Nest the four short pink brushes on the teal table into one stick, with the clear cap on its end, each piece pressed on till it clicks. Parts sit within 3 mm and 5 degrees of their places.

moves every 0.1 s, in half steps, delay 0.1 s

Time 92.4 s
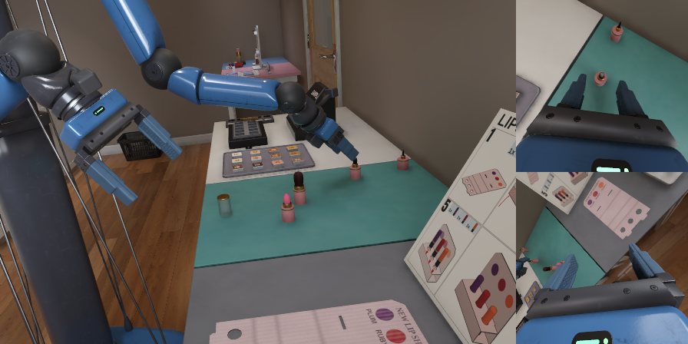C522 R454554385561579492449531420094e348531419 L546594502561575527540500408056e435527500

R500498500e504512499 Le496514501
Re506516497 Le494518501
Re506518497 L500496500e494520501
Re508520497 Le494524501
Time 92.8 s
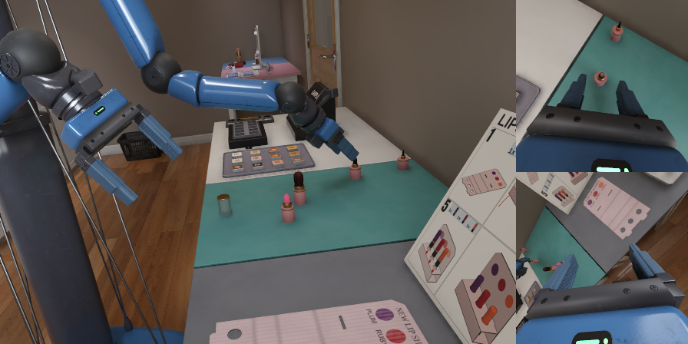C522 R454554385561579492449531420094e349534419 L546594502561575527540500408056e434531500

Re510524497 Le494528501
Re512528496 Le494532501
Re513530494 Le494536501
Re515532494 Le494538501
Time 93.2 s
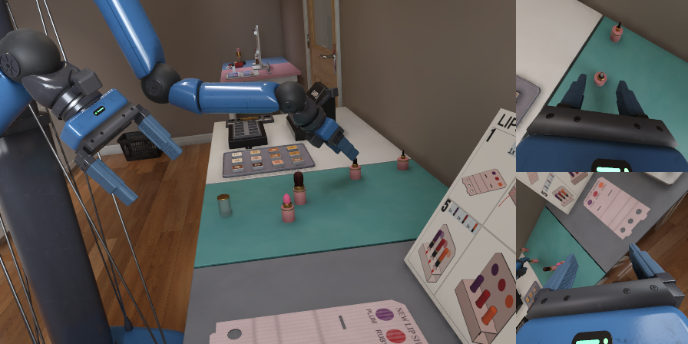C522 R454554385561579492449531420094e351540418 L546594502561575527540500408056e432538501

R500498500e515534494 Le496540501
Re517536494 Le496540501
Re519536491 Le498540500
Re519534491 Le500540500
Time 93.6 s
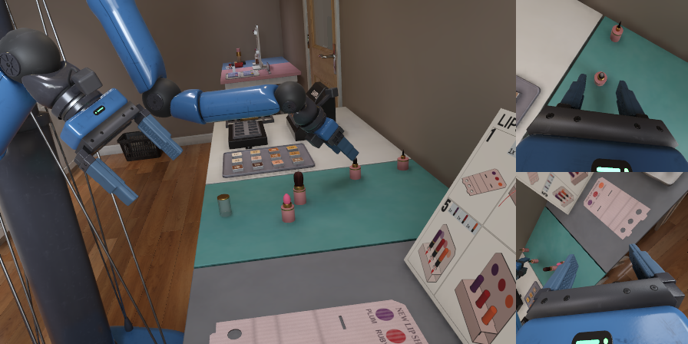C522 R454554385561579492449531420094e355548417 L546594502561575527540500408056e432547501

Re521534491 Le500540500
Re523534491 Le502540500
Re523534491 Le502540500
Re523532491 Le504540499
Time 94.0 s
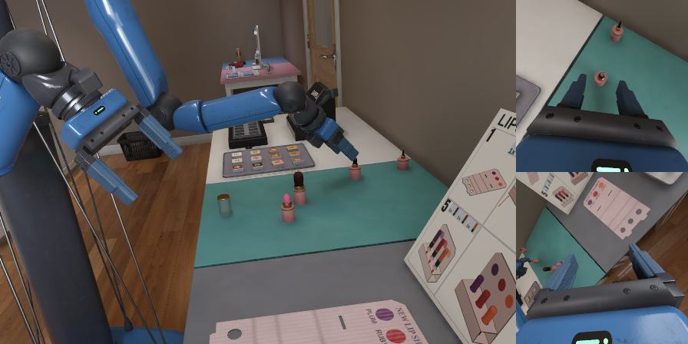C522 R454553385561579492449531420094e360556415 L546594502561575527540500408056e432556501

Re525532490 Le504538499
Re525530490 Le506538499
Re525530490 Le506538499
Re527530490 Le508538499
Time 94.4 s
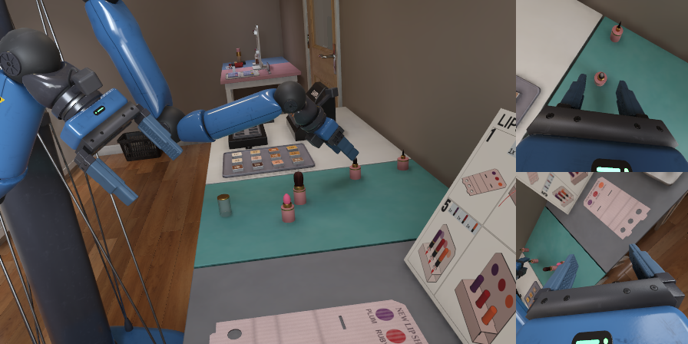C522 R454554385561579492449531420094e365563412 L546594502561575527540500408056e433565501

Re527528488 Le508538499
Re527528490 L500500500e510536499
Re525524490 Le510532499
Re519518493 Le508526499
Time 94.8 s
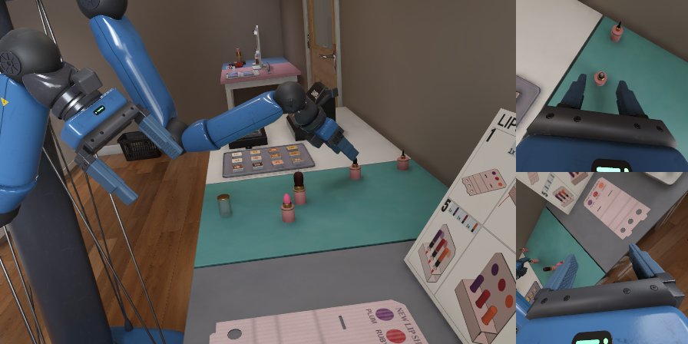C522 R454553385561579492449531420094e371568410 L546594502561575527540500408056e435573500

R500500500e515514494 Le506520499
Re512512496 Le506516499
hold
R500502500e506506499 L500502500e502508500
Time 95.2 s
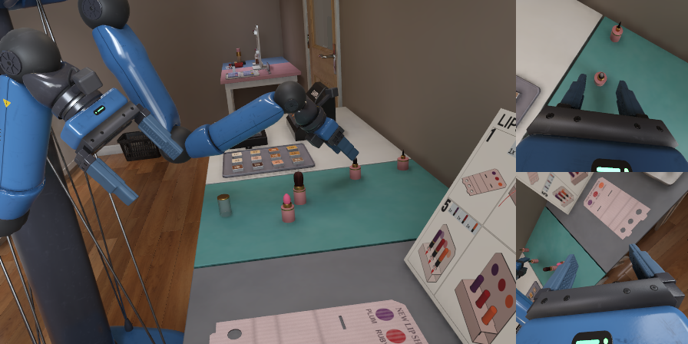C522 R454553385561579492449531420094e374571409 L546594502561575527540500408056e436576500

Re504506499 Le502508500
hold
hold
hold
L507512503
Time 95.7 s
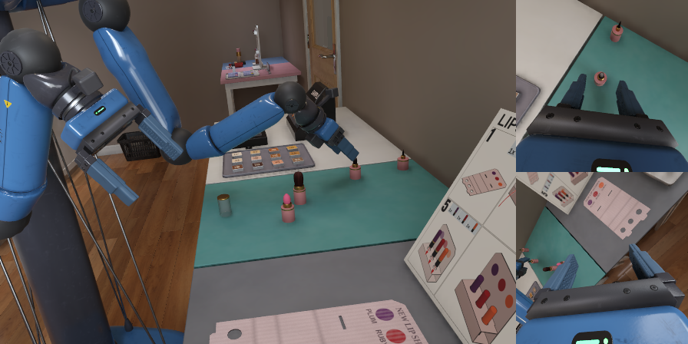C522 R454554385561579492449531420094e374571408 L546594502561575527540500408056e436577500

L513528508
L522542511
L526548512498500498500
L522544511
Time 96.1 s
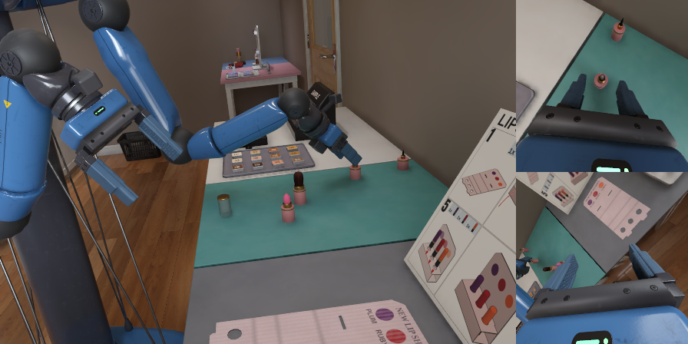C522 R454554385561579492449531420094e374571408 L550601504561575527540500408056e438576501

L515536508
L513526504
L511518505
L505510503
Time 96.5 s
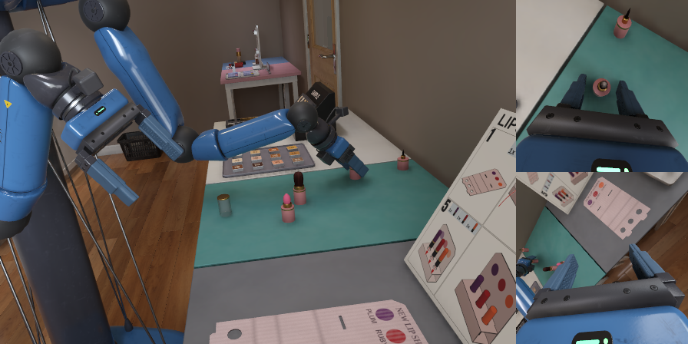C522 R454554385561579492449531420094e374571408 L554608506561575526540499408056e439576501

hold
hold
L500498500500500500460
L500498500500500500460
L500498500500500500460
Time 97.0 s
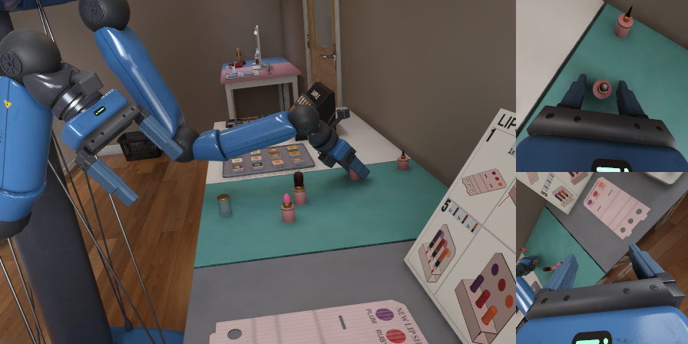C522 R454554385561579492449531420094e374571408 L554609506561575526540499408056e439576501

hold
L500500500500500500460
L500500500500500500465
hold
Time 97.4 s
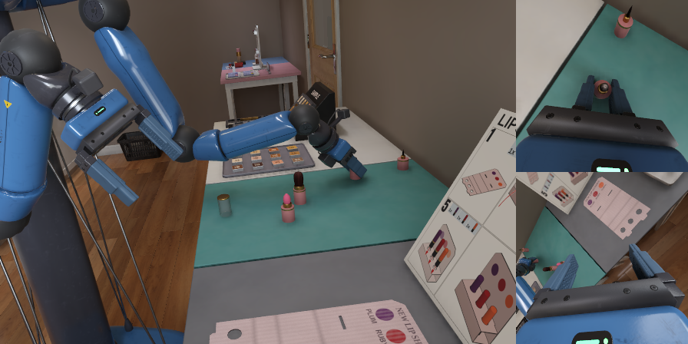C522 R454554385561579492449531420094e374571408 L554609506561575526540499408029e439576501

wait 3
L504484499
L512464500500502500500
L531448504500504500500
L547442505500506500500
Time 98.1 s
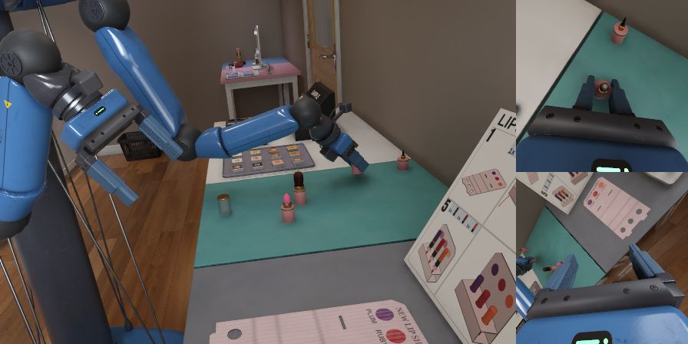C522 R454554385561579492449531420094e374571408 L557602506562575525539499408029e443574501

L557442506500506500500
L562448507500506500500
L549460505500506500500
L533474503500504500500
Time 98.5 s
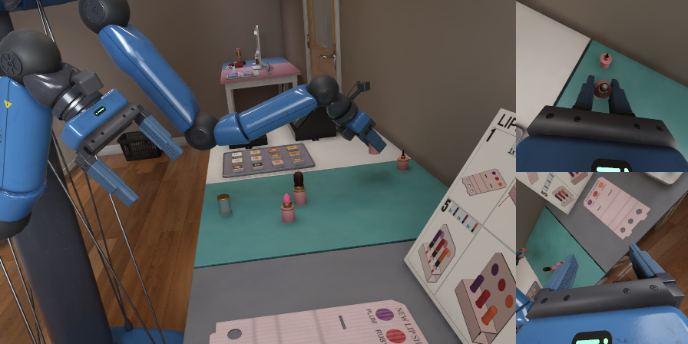C522 R455554385561579492449531420094e374571408 L570591508562575522534499406029e456567501

L514486502
hold
hold
L500500500
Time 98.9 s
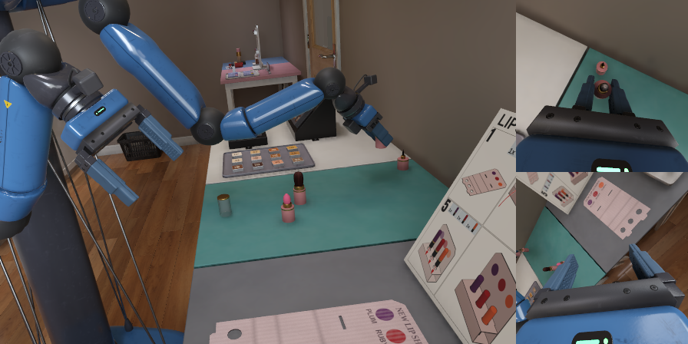C522 R454554385561579492449531420094e374571408 L572590508563575522534500406029e458566501

L500500500500502500500
hold
hold
hold
L517498506
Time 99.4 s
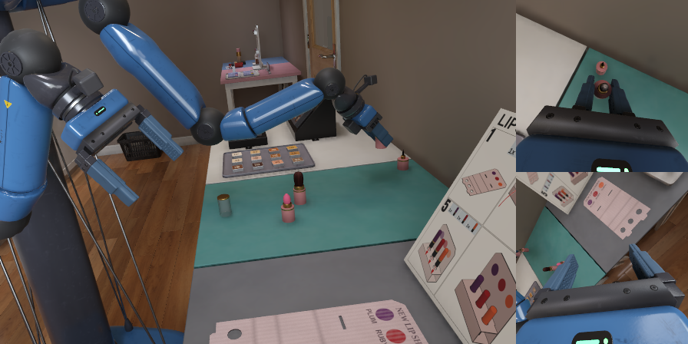C522 R454554385561579492449531420094e374571408 L572590508563575522533500406029e458566501

L538498513
L553500519
L559502520
L555508518
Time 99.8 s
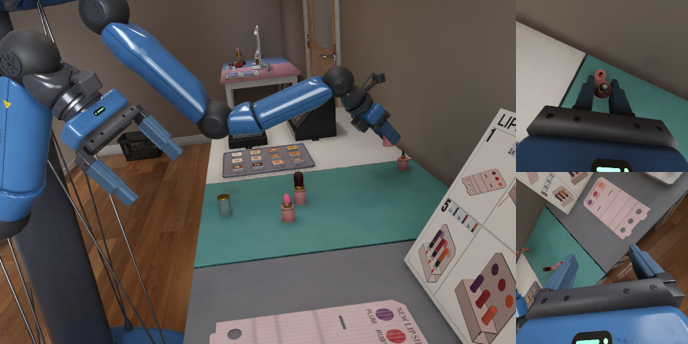C522 R454554385561579492449531420094e374571408 L581590511563575522533500406029e467559503

L545518516
L525528508
L506532501
L500532500
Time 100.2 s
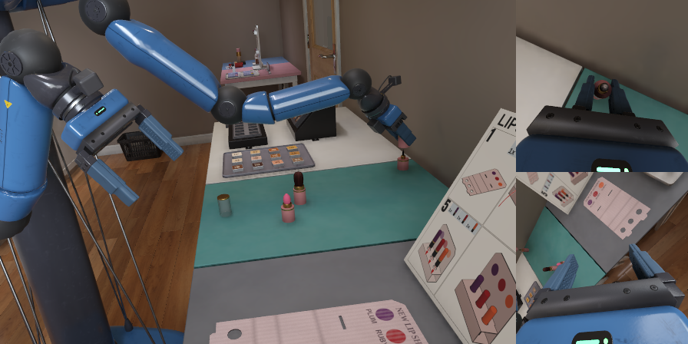C522 R454554385561579492449531420094e374571408 L589595514563575522533500406029e472554503

L500528500
L498528500
L498528498500500502500
L496540499499500506500
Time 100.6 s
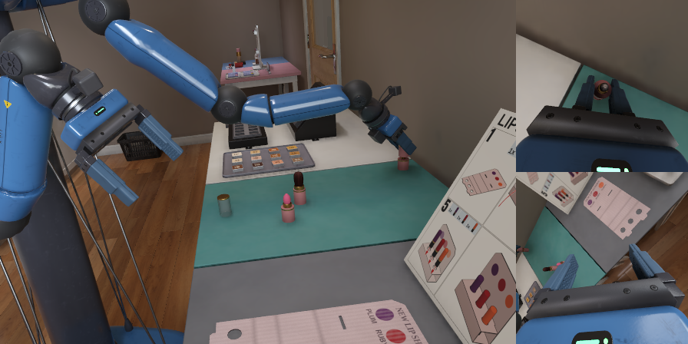C522 R454554385561579492449531420094e374571408 L589599514564574522533499406029e473554503

L496554499499500508500
L496568501497500510500
L494578499498500512500
R514504502 L494580499
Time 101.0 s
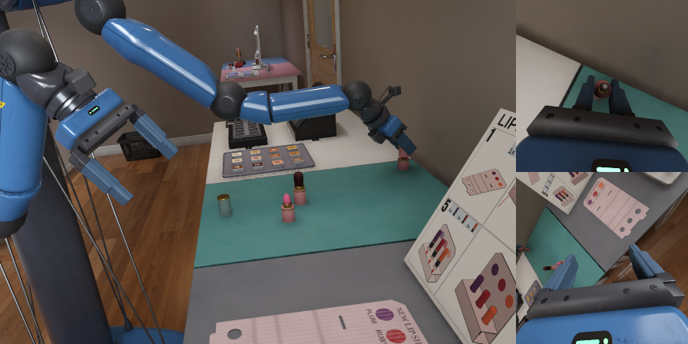C522 R452553385562578492449532420094e374571409 L589599514564574522533500406029e474551503

L494578499
L494562499495500511500
L494546501495500509500
L494528501497500507500
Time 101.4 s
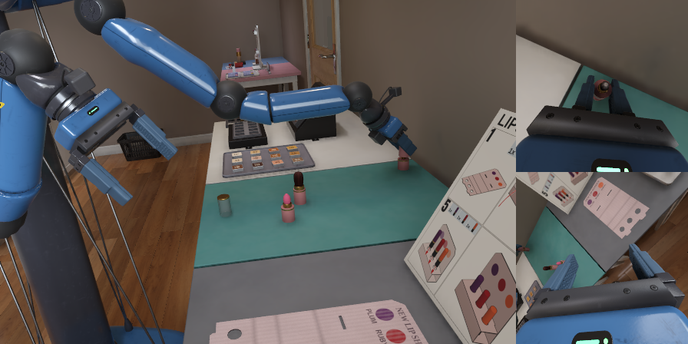C522 R453553385562578492449531420094e374572408 L589600514564574523533501406029e473553503

L494510499496500503500
L496496499
L498486500
L498484500
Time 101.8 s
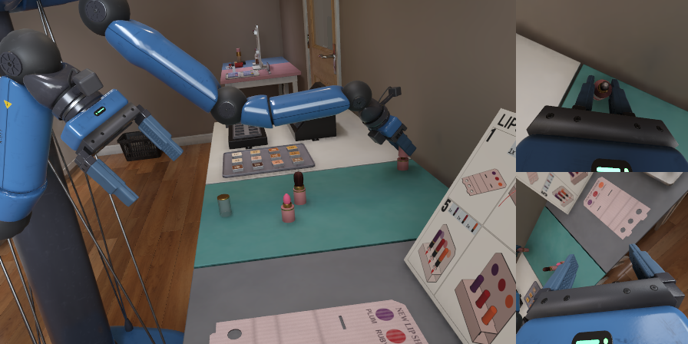C522 R454554385561579492449531420094e374572408 L589599513563575522533500406029e472554503

hold
hold
L500500500
L500498500
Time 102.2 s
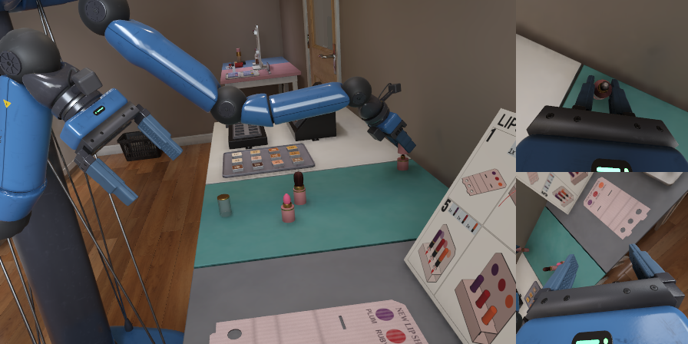C522 R454554385561579492449531420094e374571408 L589598514563575522533499406029e472554503

L500484500
L498468500
L492462499
L482466499
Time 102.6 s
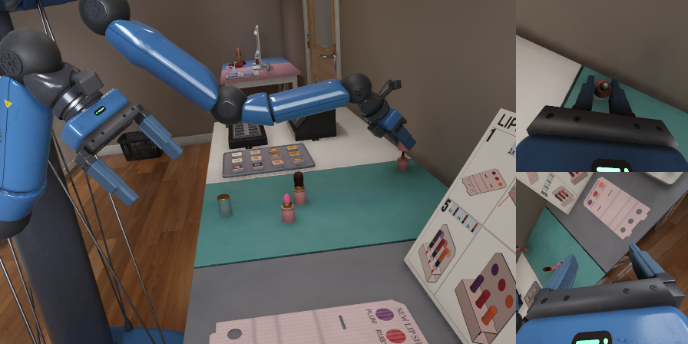C522 R454554385561579492449531420094e374571408 L589593514563575521533499406029e472555503

L465480495
L452492493
L452500493
L463500493
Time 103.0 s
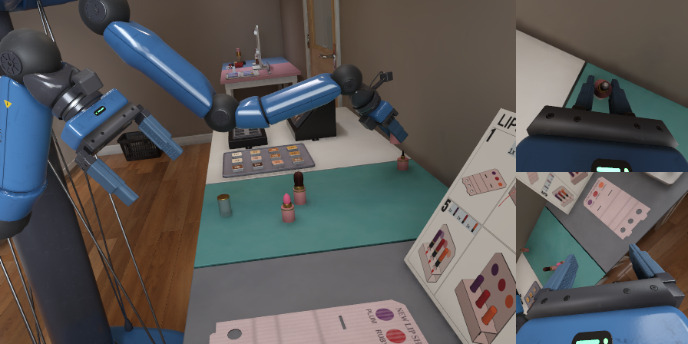C522 R454554385561579492449531420094e374571408 L580590512563575521533499406029e464562503

L479500497
hold
hold
hold
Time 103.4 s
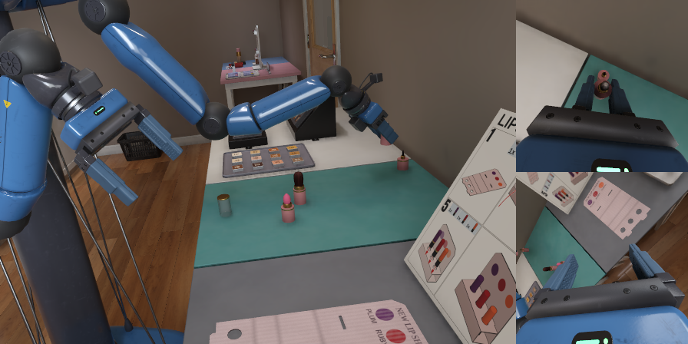C522 R454554385561579492449531420094e374571408 L576590512563575522533499406029e462563503

hold
hold
hold
L517500504
L535500507
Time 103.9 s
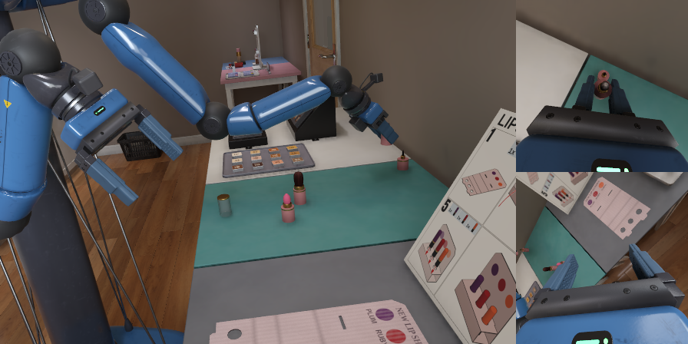C522 R454554385561579492449531420094e374571408 L578590512563575522533500406029e463562503

L550502509
L554510509
L535522505
L512534502
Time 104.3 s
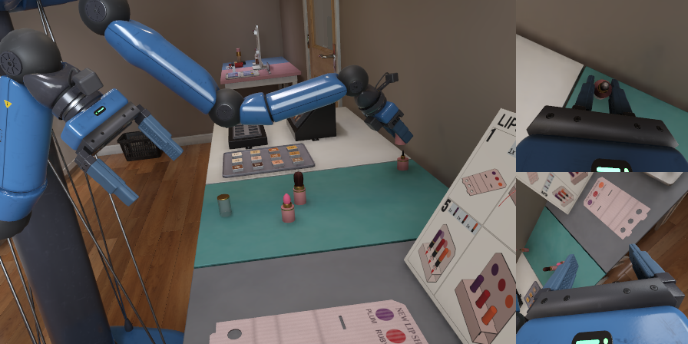C522 R454554385561579492449531420094e374571408 L588592514562575522533500406029e472555503

L502534500502500498500
L500528500
L498526498
L498524500
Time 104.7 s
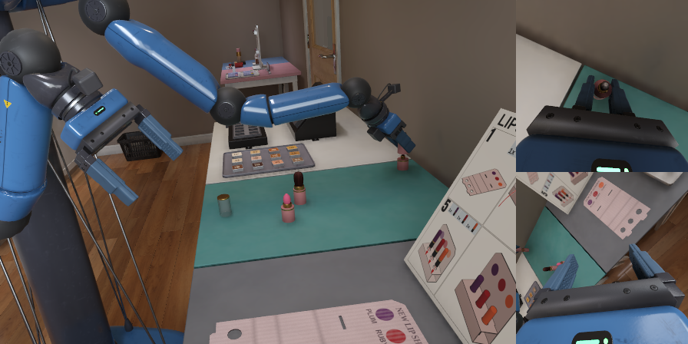C522 R454554385561579492449531420094e374571408 L588599514563574522533500406029e471555503

L500514500
hold
hold
hold
hold
